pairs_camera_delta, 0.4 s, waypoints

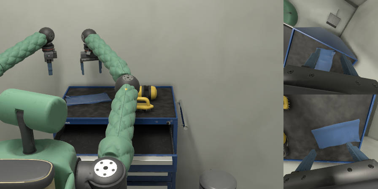R -291 -132 2059, 1 92 40, -97 11 -23, 90. L -523 -134 2025, 1 92 39, -24 -38 89, 60. Camera 1836, -1 -92 -40

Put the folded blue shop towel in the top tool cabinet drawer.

R: position x=+32 y=+130 z=+86 rotation rx=+0.2 ry=+0.3 rz=+0.6 | L: position x=+0 y=+0 z=+0
